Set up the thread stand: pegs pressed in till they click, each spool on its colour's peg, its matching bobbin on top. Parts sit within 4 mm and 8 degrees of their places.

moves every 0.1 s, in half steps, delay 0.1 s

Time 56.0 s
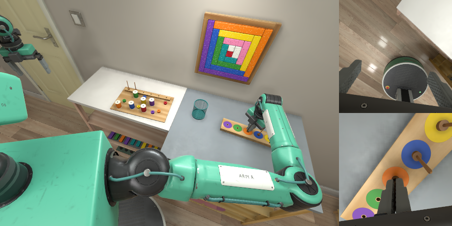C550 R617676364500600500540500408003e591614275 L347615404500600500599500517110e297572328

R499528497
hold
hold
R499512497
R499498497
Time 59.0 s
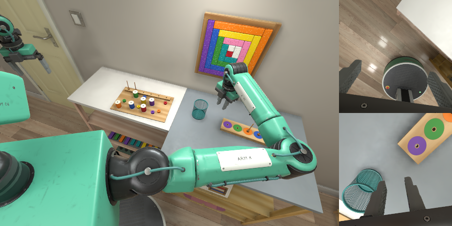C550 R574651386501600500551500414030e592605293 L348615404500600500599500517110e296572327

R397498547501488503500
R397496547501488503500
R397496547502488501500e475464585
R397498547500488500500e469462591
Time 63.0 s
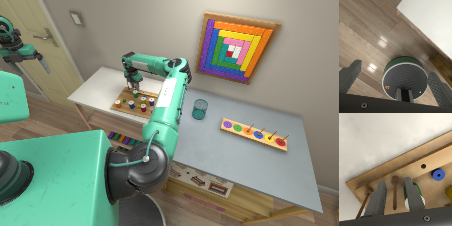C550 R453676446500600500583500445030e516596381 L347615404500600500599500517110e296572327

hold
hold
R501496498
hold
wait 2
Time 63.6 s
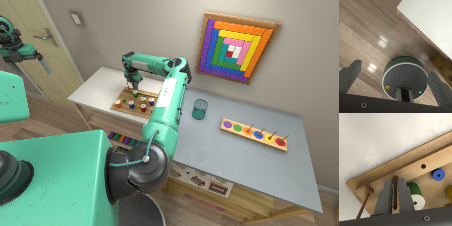C550 R453676446500600500583500445004e516596381 L347615404500600500599500517110e296572327

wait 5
R504500498
R505500496
hold
hold
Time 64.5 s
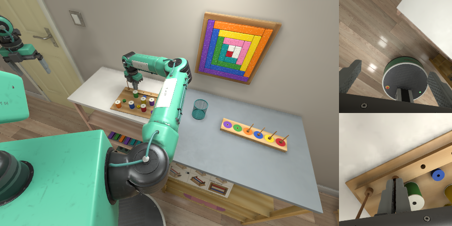C550 R454676446500600500583500445003e516596381 L347615404500600500599500517110e296572327

R502470497
R505438496
R514412492
R529404482500502500500e531450486
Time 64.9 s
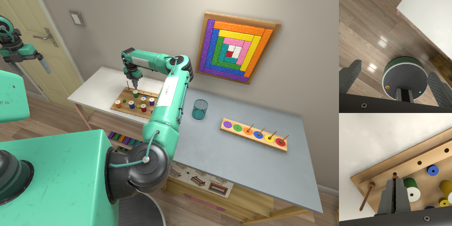C550 R454668446500600500583500445003e517593381 L347616404500600500599500517110e296572327

R550410473500504500500e550448478
R568428465500506500500
R584450458500506500500
R593468454498508499500
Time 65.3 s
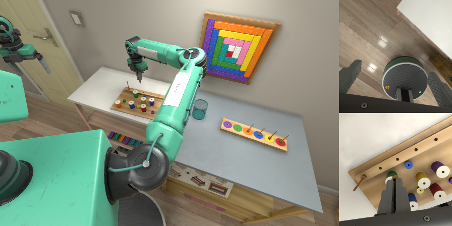C550 R466651440500600501581500442003e529582375 L347615404500600500599500517110e296572327

R598484450498508499500
R598492450498510499500
R598496450500510500500
R598498450500510500500
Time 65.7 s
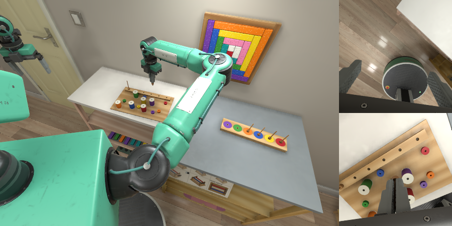C550 R489648428500600501577500436003e553581361 L347615404500600500599500517110e296572327

R598500450500512500500e569504440
R598498450498512499500
R595498451498512499500
R595498451500512500500
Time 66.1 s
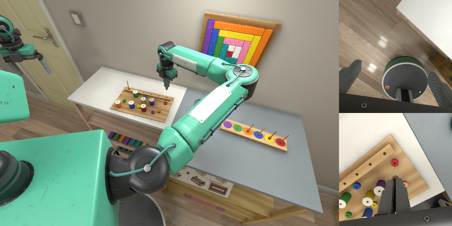C550 R508648419500600500572500430003e565582350 L348615404500600500599500517110e296572327

R597498452500514500500
R598496450500514500500
R596496449498514499500
R595498451498512499500
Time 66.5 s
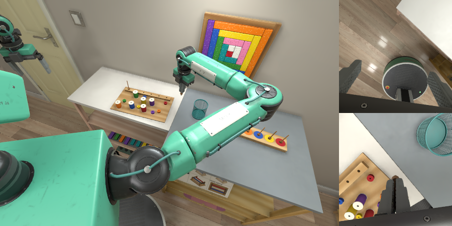C550 R528648408500600501564501424003e579588333 L348615404500600500599500517110e296572327

R595498451500512500500
R595498451500514500500
R598498450501514498500
R597496452499512497500
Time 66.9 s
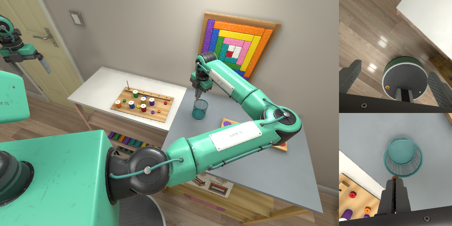C550 R549648398499600500557501418003e587595315 L348615404500600500599500517110e296572327

R596496449498512499500
R595498451500512500500
R595498451501510498500e507532439
R595498451499510497500e505536443
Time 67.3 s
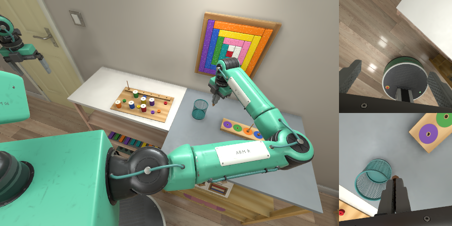C550 R570648387499600500549501413003e591602299 L348615404500600500599500517110e296572327

R595502451498510499500
R595510451500508500500
R592524451501508498500
R585538456501508498500e498522460
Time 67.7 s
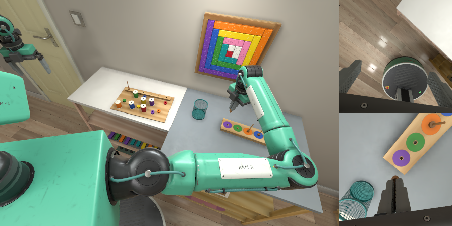C550 R591650377499600500543501410003e592609286 L348615404500600500599500517110e296572327

R569558464e497518468
R551572471499502497500e498514480
R529570482499502497500
R511554493
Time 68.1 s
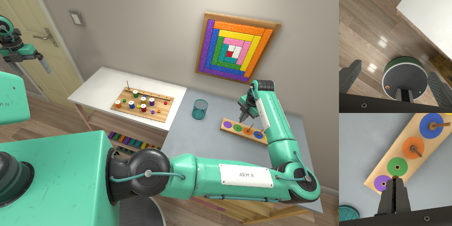C550 R605664370500600499540500408003e591613279 L348615404500600500599500517110e296572327

R502528497
hold
hold
hold
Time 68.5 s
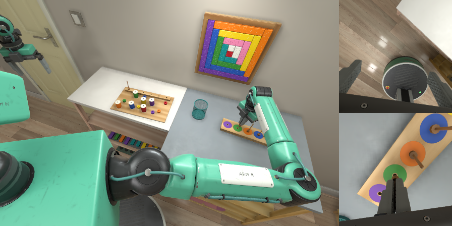C550 R605669369500600500540500408003e591613277 L348615404500600500599500517110e296572327

hold
hold
R496496500
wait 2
R498496499
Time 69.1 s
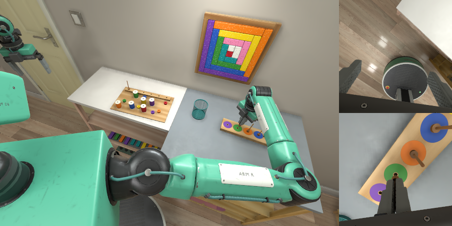C550 R605669370500600500540500408003e591613278 L348615404500600500599500517110e296572327

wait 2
R496508495
R494516494
R496518495
R497514498
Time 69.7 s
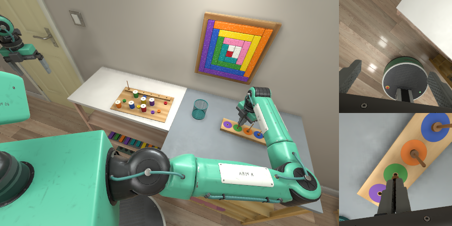C550 R605671369500600500540500408003e591613277 L348615404500600500599500517110e296572327

R497512498
R498510499
R499514497
R499518497
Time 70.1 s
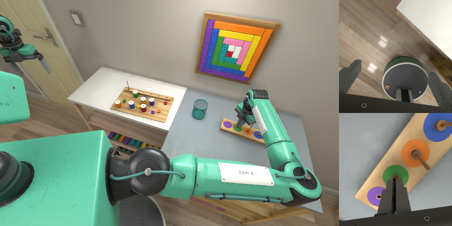C550 R604674369500600500540500408003e591612278 L348615404500600500599500517110e296572327

R499524497e499506502
R499524497
R499528497
hold
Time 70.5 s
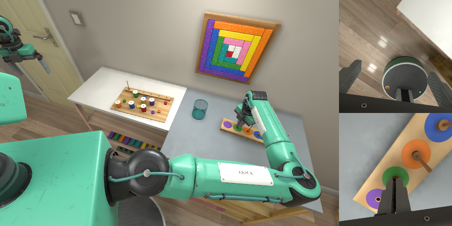C550 R604676369501600500540500408003e591613278 L347615404500600500599500517110e297572328

hold
hold
R499512497
R499498497501500503500
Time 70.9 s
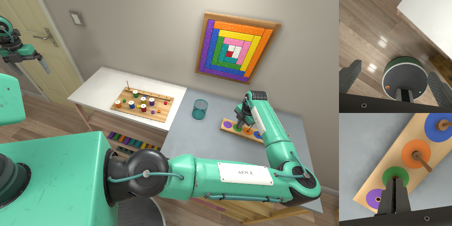C550 R604676369501600500540499408003e591613278 L347616404500600500599500517110e297572328

R499496497
hold
hold
hold
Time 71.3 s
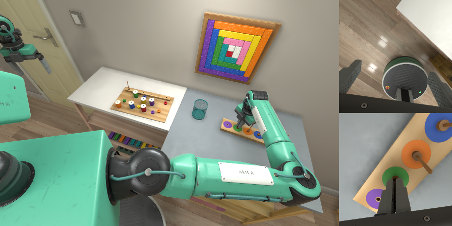C550 R604676369500600499540500408003e591613278 L348615404500600500599500517110e297572327

R498496499500500500523
hold
hold
R498496496
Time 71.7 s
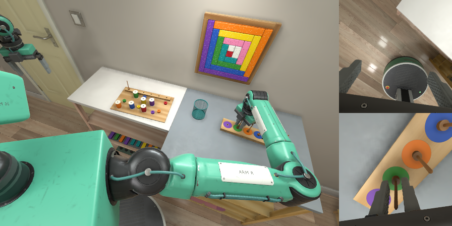C550 R604676370500600500540500408026e591613278 L348615404500600500599500517110e296572327

hold
hold
hold
R499466497
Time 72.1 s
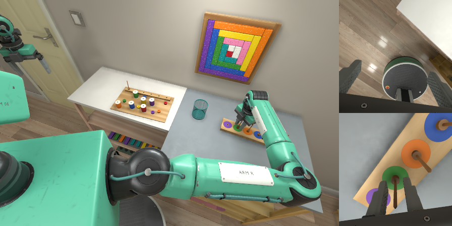C550 R604675369500600500540500408026e591613278 L348615404500600500599500517110e296572327

R498432499e500500500
R494408499e500502507
R486400504e501498514
R457414519
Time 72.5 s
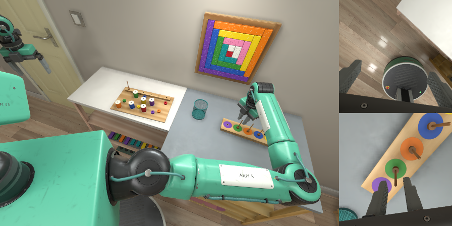C550 R604661369500600500540500408026e591613277 L348615404500600500599500517110e296572327

R426442533500500500504
R406470543
R398488545
R395498546
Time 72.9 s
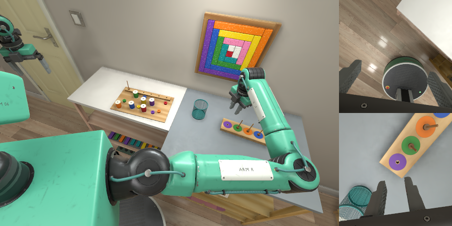C550 R588650377500600500540500408030e592610284 L348615404500600500599500517110e296572327

R395498546
R396498544
R398498545
R397498547
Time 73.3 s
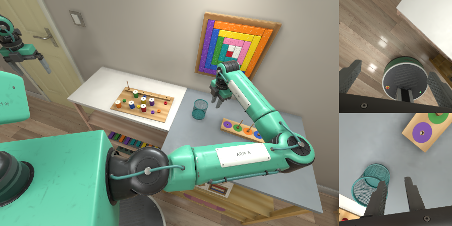C550 R566651388501600500540499408030e591603297 L348615404500600500599500517110e296572327

R397498547
R395496546501500503500e474462586
R396496544e469458586
R398496545e464460588
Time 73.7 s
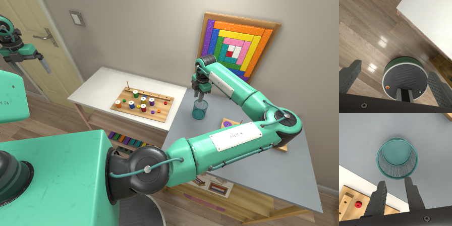C550 R545650399500600500540500408030e587596314 L348615404500600500599500517110e296572327

R398498545e455462592
R397498547
R398498545
R398498545
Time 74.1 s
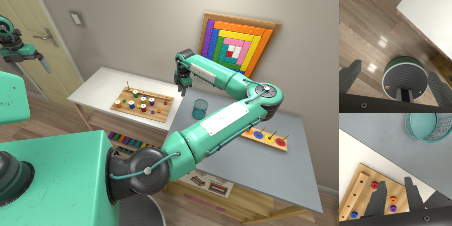C550 R520651411500600500540500408030e576586337 L348615404500600500599500517110e296572327

R398498545
R398496545
R398496545e423480578
R398498545e414482578
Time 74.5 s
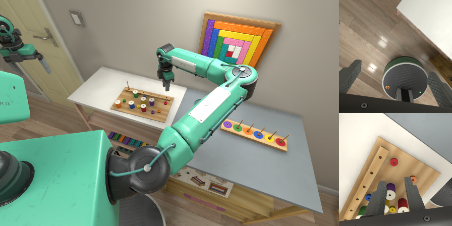C550 R501650420500600500540500408030e565583350 L348615404500600500599500517110e296572327

R400498546
R398498545
R400498546
R399498548
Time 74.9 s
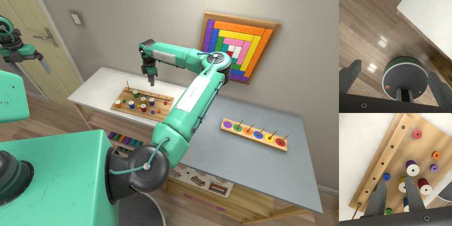C550 R479650431500600500540500408030e548580365 L347615404500600500599500517110e296572327

R398498545
R398496545e390502548
R400500546
R402506546
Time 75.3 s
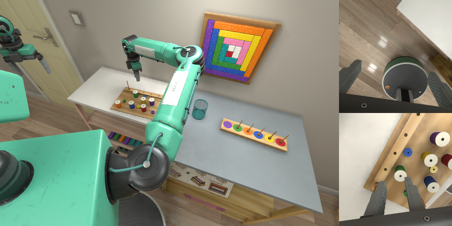C550 R455650443500600500540500408030e520581378 L347615404500600500599500517110e296572327

R412518542
R440532528
R469538514
R491526504
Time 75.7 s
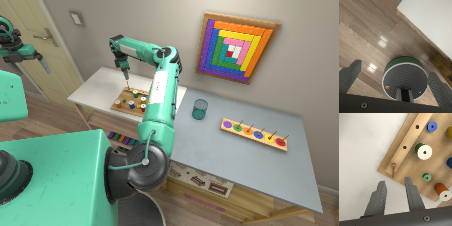C550 R441656450500600500540499408030e505585382 L347616404500600500599500517110e296572327

hold
hold
hold
hold
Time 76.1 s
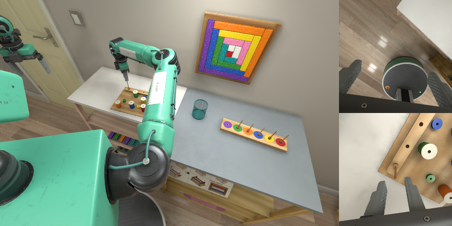C550 R440658450500600500540500408030e503587383 L347615404500600500599500517110e296572327

hold
R504498498
R505498499
hold
hold
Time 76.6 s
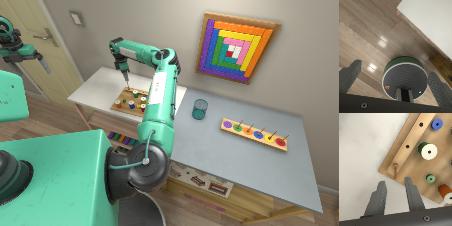C550 R441658450500600500540500408030e504587383 L347615404500600500599500517110e296572327

hold
R502516497
R502536497
R502562497
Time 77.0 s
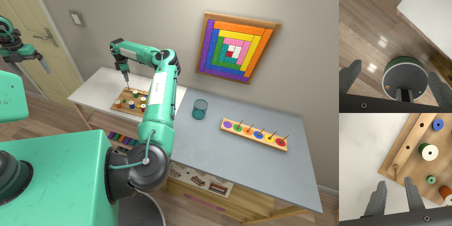C550 R441661450500600500540500408030e504588383 L347615404500600500599500517110e296572327

R501574498
R501564498
R501540498
R500518496
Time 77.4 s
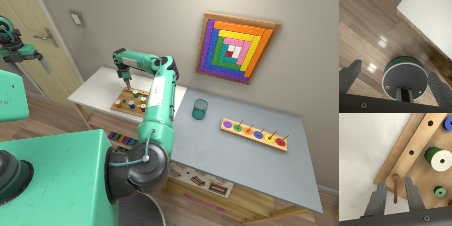C550 R441674450500600500540500408030e502596383 L347616404500600500599500517110e296572327

R500506496
hold
hold
R501498498500500500470
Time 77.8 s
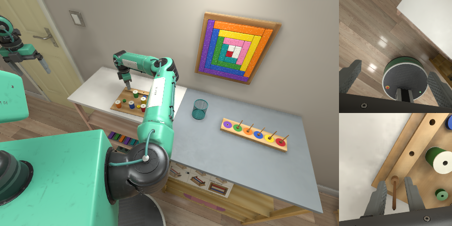C550 R441676450500600500540500408030e502597384 L347615404500600500599500517110e296572327

hold
hold
hold
hold
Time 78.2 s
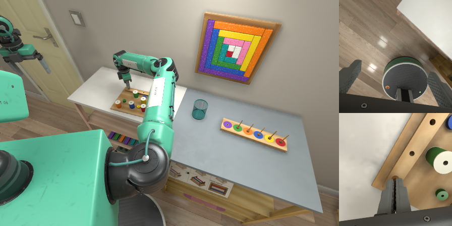C550 R441676450500600500540500408003e502597384 L347615404500600500599500517110e296572327

hold
R504466498
R506432497
R518406489e519448495
R536402481
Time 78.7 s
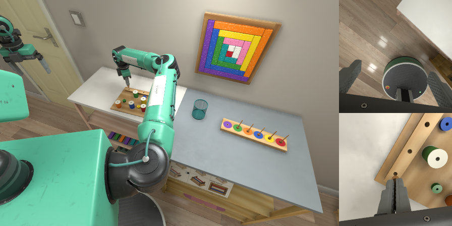C550 R441667450500600500540500408003e504594383 L347616404500600500599500517110e296572327

R561410470
R578432460
R593454454
R600472451
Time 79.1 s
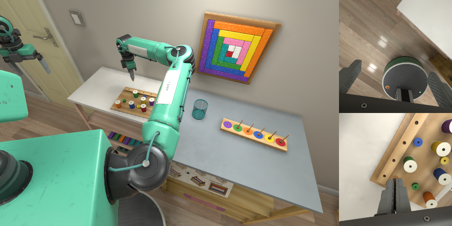C550 R455650443500600501540501408003e518582379 L347615404500600500599500517110e296572327

R603488448
R605494449e590494455
R606498448
R604498447
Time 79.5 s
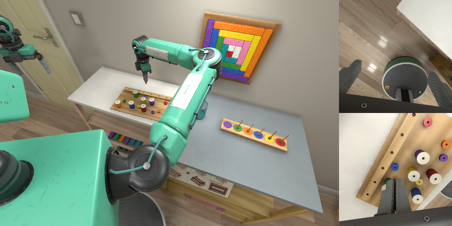C550 R477648433500600501540501408003e540579369 L347615404500600500599500517110e296572327

R603500448
R603498448
R601498447
R603498448e567512432
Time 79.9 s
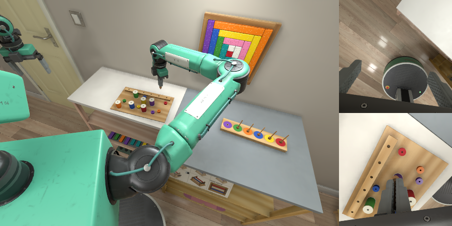C550 R499648421500600501540501408003e560581355 L348615404500600500599500517110e296572327

R603498448
R601498447
R601498447
R602496450
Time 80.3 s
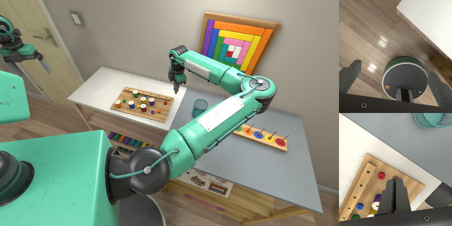C550 R524648409500600500540501408003e578587333 L348615404500600500599500517110e296572327

R602498450
R603498448
R601498447
R600496449
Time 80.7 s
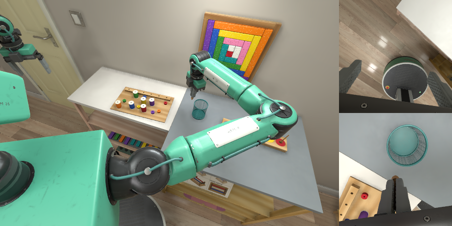C550 R546648398499600500540500408003e587595314 L348615404500600500599500517110e296572327

R600496449
R600498449
R601502447
R600508449e506538437
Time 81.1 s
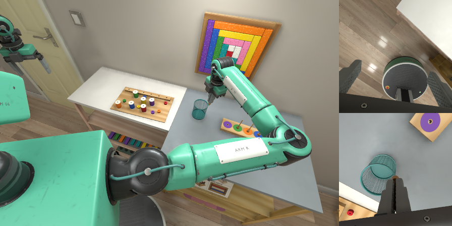C550 R565648389499600500540500408003e591601301 L348615404500600500599500517110e296572327

R598520450
R591534453
R576558460499500497500
R559574469e498518467
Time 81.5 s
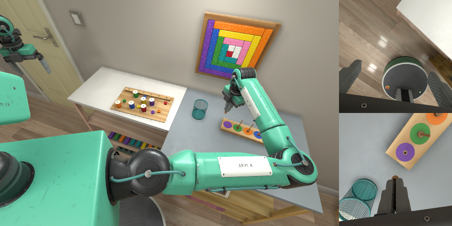C550 R587656377499600500540500408003e592610285 L348615404500600500599500517110e296572327

R533572482
R514558492
R502530497
R498508496
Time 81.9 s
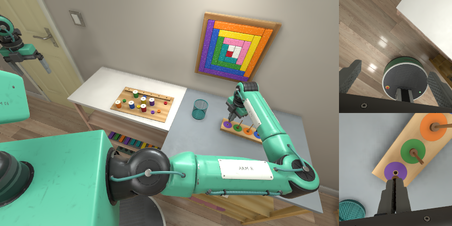C550 R592669375500600499540499408003e591611282 L348615404500600500599500517110e296572327

hold
R499496497
R499498497
R498506499
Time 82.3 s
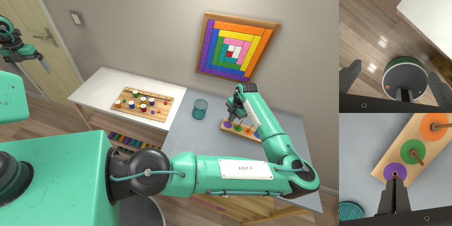C550 R592669375500600500540500408003e591611282 L348615404500600500599500517110e296572327

R497514498
R497516498
R498512499
R499512497
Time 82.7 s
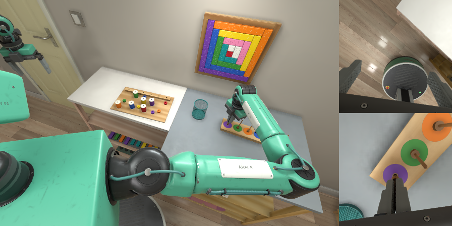C550 R592673375500600500540500408003e591611282 L348615404500600500599500517110e296572327

R499512497
R499514497
R499518497
R499524497e500504504
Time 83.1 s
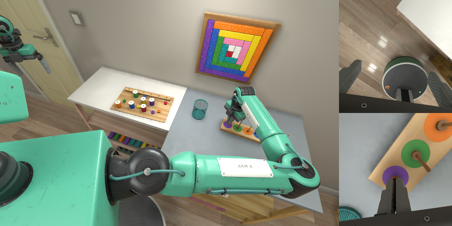C550 R592675375500600500540500408003e591610283 L348615404500600500599500517110e296572327

R499526497
R499526497
hold
hold
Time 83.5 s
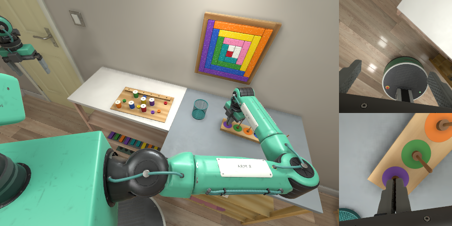C550 R592676375501600500540500408003e591610283 L347615404500600500599500517110e297572328

R500510496
R500498496
R499494497
hold
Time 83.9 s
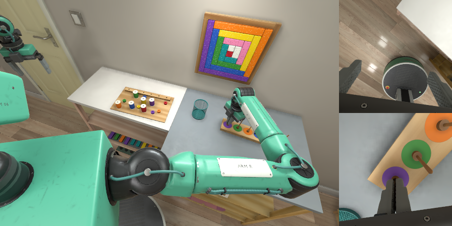C550 R592676375500600499540499408003e591611283 L348616404500600500599500517110e297573328

hold
hold
R499494497501500498523
hold
